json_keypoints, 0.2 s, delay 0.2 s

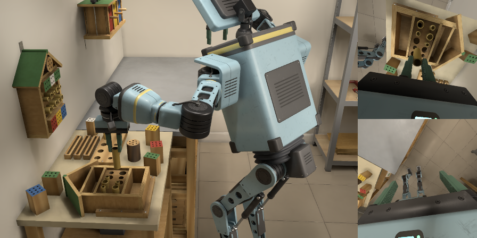R 399 -166 1175, 0 0 -100, 0 -100 0, 110. L 152 647 982, 0 -1 -100, 72 69 0, 23. Base. Camera -837 1251 1665, 66 -61 -45, -68 -73 -1
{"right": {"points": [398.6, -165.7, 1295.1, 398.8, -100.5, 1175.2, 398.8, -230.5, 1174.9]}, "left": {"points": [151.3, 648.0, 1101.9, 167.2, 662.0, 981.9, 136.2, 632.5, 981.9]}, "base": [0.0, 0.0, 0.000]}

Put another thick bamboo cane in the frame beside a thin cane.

{"right": {"points": [398.7, -165.8, 1294.3, 398.8, -100.7, 1174.4, 398.8, -230.7, 1174.3]}, "left": {"points": [129.5, 657.2, 1082.6, 137.3, 664.2, 962.6, 121.9, 649.6, 962.7]}}
